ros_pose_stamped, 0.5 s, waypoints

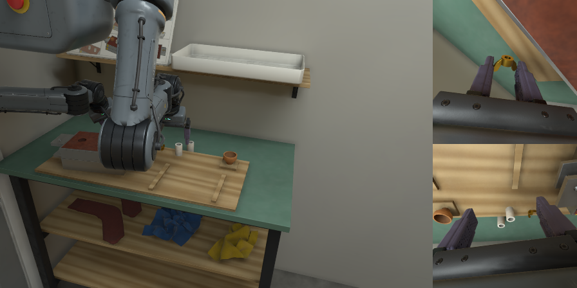R 276 -199 160, 29 6 -96, -19 98 0, 94. L 399 100 111, 56 7 -83, -57 75 -32, 35. Base. Camera -605 -541 651, 86 18 -47, 24 -97 5
right_pose: {position: {x: 0.2763, y: -0.1986, z: 0.1600}, orientation: {x: -0.096, y: 0.984, z: 0.014, w: 0.149}}
right_gripper: {position: 0.0940}
left_pose: {position: {x: 0.3992, y: 0.0996, z: 0.1113}, orientation: {x: -0.343, y: 0.892, z: -0.072, w: 0.286}}
left_gripper: {position: 0.0354}
base: {forward: 0.0000, left: 0.0000, turn_left: 0.000}

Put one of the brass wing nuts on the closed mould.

right_pose: {position: {x: 0.2759, y: -0.1991, z: 0.1597}, orientation: {x: -0.096, y: 0.984, z: 0.014, w: 0.149}}
left_pose: {position: {x: 0.3629, y: 0.1216, z: 0.1613}, orientation: {x: -0.288, y: 0.842, z: -0.059, w: 0.453}}
left_gripper: {position: 0.0004}
base: {forward: 0.0000, left: 0.0001, turn_left: 0.000}
